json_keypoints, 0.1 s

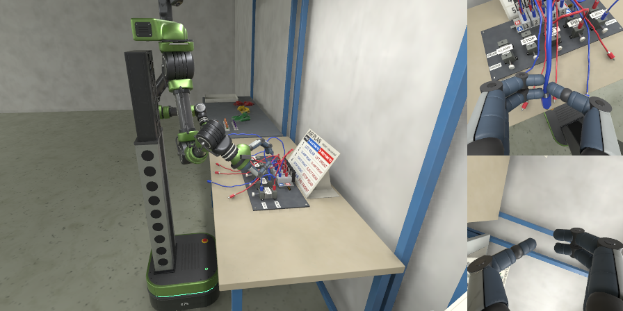R 402 -610 418, 97 18 -16, 8 42 91, 24, tips 0 -21 130, 12 20 130, -12 20 131. L 279 107 214, 63 -22 -74, -46 -88 -12, 2, tips 0 11 130, 12 -9 130, -12 -8 130. Base. Camera 153 -1439 804, 12 91 -40, 99 -14 0
{"right": {"points": [285.8, -631.6, 437.9, 400.5, -619.2, 398.4, 403.8, -600.9, 438.2], "thumb": [0.0, -21.2, 129.6], "index": [11.5, 19.8, 130.5], "middle": [-11.5, 19.9, 130.7]}, "left": {"points": [203.4, 134.1, 302.9, 273.9, 97.5, 212.3, 284.0, 117.0, 214.9], "thumb": [0.0, 10.6, 129.5], "index": [11.5, -8.8, 130.2], "middle": [-11.5, -8.4, 130.2]}, "base": [0.0, 0.0, 0.000]}

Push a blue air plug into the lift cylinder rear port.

{"right": {"points": [285.9, -632.8, 437.2, 400.6, -620.4, 397.6, 403.9, -602.0, 437.7], "thumb": [0.0, -21.5, 129.1], "index": [11.5, 19.9, 130.4], "middle": [-11.5, 20.3, 130.4]}, "left": {"points": [203.5, 133.3, 303.1, 274.5, 97.7, 212.6, 283.6, 115.5, 215.0], "thumb": [0.0, 5.9, 127.1], "index": [11.5, -5.1, 128.9], "middle": [-11.5, -6.4, 129.5]}, "base": [-0.1, -4.7, 0.009]}
